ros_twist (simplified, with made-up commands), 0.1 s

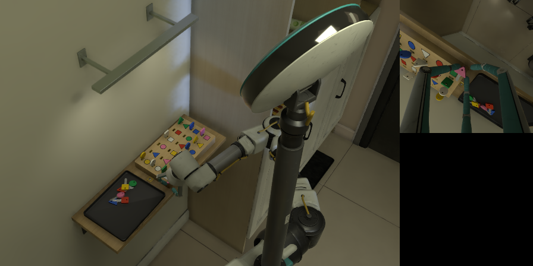R 553 -73 36, 39 -11 -91, -21 96 -20, 31, tips 0 -24 199, 16 9 199, -20 12 200. Base. Camera -318 538 1514, 51 -43 -74, -62 -78 3

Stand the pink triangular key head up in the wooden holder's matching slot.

twist: {linear: {x: 0.000, y: -0.010, z: 0.050}, angular: {x: 0.00, y: 0.00, z: 0.00}}
gripper: {position: 0.027}
thumb: {thumb_x: 0.000, thumb_y: 0.000, thumb_z: 0.000}
index: {index_x: 0.000, index_y: 0.000, index_z: 0.000}
middle: {middle_x: 0.000, middle_y: 0.000, middle_z: 0.000}
cmd_vel: {linear: {x: 0.000, y: 0.000}, angular: {z: 0.00}}
